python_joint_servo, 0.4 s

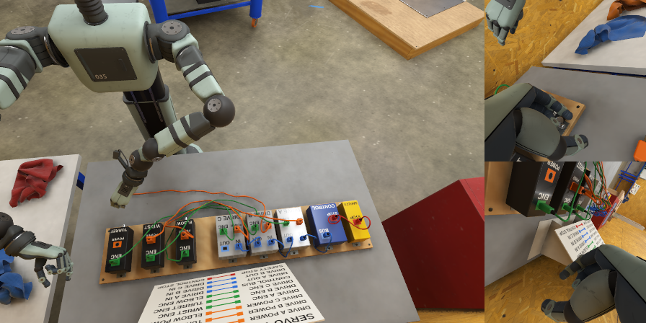R joints 103 5 -12 52 -55 2 -107, 716 -130 1018, 86 12 -49, -23 96 -16, 20, tips 12 16 104, 12 62 105, 5 36 62, -8 34 55. L joints 85 29 70 107 25 26 -49, 465 -32 924, -12 -34 -93, -89 46 -5, 15, tips 13 -20 105, 13 -59 106, 5 -36 63, -9 -34 56. Torso joints 814. Base. Camera 828 319 1778, -48 9 -87, 12 99 4
right.servo_j([1.800, 0.082, -0.212, 0.915, -0.958, 0.030, -1.861])
right.gripper.move(0.020)
right.move_thumb(0.012, 0.016, 0.104)
right.move_index(0.012, 0.062, 0.105)
right.move_middle(0.005, 0.036, 0.062)
right.move_ring(-0.008, 0.034, 0.055)
left.servo_j([1.485, 0.511, 1.215, 1.876, 0.433, 0.453, -0.849])
left.gripper.move(0.015)
left.move_thumb(0.013, -0.020, 0.105)
left.move_index(0.013, -0.059, 0.106)
left.move_middle(0.005, -0.036, 0.063)
left.move_ring(-0.009, -0.034, 0.056)
torso.move(0.814)
base.move(0.000, 0.000, 0.000)

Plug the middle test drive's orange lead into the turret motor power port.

right.servo_j([1.798, 0.083, -0.211, 0.912, -0.957, 0.029, -1.860])
right.move_index(0.012, 0.062, 0.106)
right.move_middle(0.005, 0.037, 0.062)
left.servo_j([1.158, 0.659, 1.171, 2.029, -0.082, 0.684, -0.886])
left.gripper.move(0.016)
left.move_thumb(0.013, -0.019, 0.105)
left.move_middle(0.005, -0.037, 0.063)
